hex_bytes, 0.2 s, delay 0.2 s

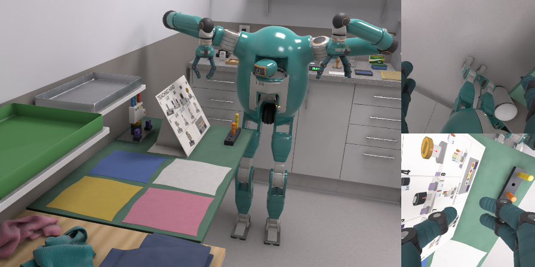R 29 477 2011, -2 100 -1, 99 2 13, 27, tips 0 -22 146, 12 22 147, -12 22 147. L 607 423 1869, 0 100 0, -96 0 -27, 126, tips 0 75 145, 12 -74 147, -12 -74 147. Base. Camera 776, 1 36 93, 100 -3 0

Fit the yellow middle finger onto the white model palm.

7DBA099087F580E751C97800800800800800800800800800800800800800800800000800800800800800800800800800800800800
